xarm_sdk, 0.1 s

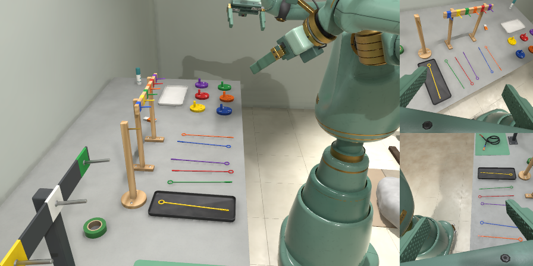R 436 -39 1243, -22 75 -62, 93 36 11, 110. L 316 459 1271, 65 -39 -65, -48 -87 4, 110. Camera 286 1226 1508, 22 -84 -50, -97 -25 0
right.set_servo_cartesian([436.0, -39.0, 1243.3, 169.6, -50.7, 119.4])
right.set_gripper_position(850)
left.set_servo_cartesian([315.5, 459.5, 1271.3, 176.2, -49.4, -26.0])
left.set_gripper_position(850)

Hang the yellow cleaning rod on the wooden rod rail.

right.set_servo_cartesian([435.1, -38.5, 1230.9, 169.5, -50.7, 119.5])
left.set_servo_cartesian([314.7, 460.0, 1258.8, 176.3, -49.5, -26.0])
